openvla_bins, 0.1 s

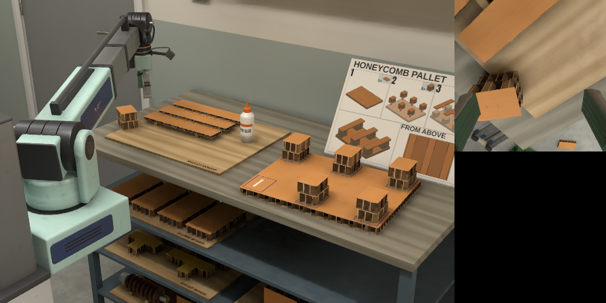R -268 -191 2139, 3 91 41, 28 39 -88, 96. Camera 843, -2 -91 -41

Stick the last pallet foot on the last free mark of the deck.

117 133 137 128 122 126 255
